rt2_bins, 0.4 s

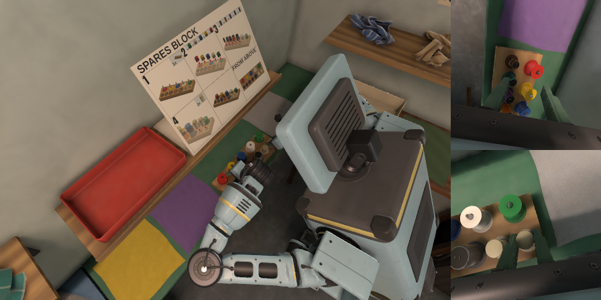R 461 -147 49, 54 -9 -84, -14 -99 1, 26. L 475 129 118, 50 -5 -86, 86 -7 51, 55. Base. Camera 235 456 969, 35 -41 -84, -82 -57 -6

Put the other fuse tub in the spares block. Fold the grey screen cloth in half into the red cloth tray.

0 128 128 131 128 128 128 160 132 114 126 126 120 122 137 128 128 128
